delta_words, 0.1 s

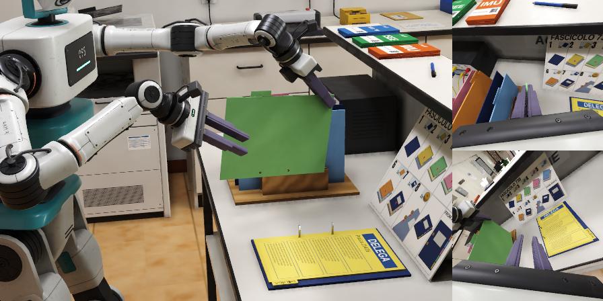R 12 520 1543, 75 55 37, -13 68 -73, 24. L 240 509 1824, 57 77 28, 40 4 -92, 4. Base. Camera 786, -1 33 95, 100 4 0

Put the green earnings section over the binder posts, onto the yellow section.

R left 9 up 20 away 29 tipnear 7 ccw 5 tipright 2 L right 0 tipaway 0 close 4 B500500500
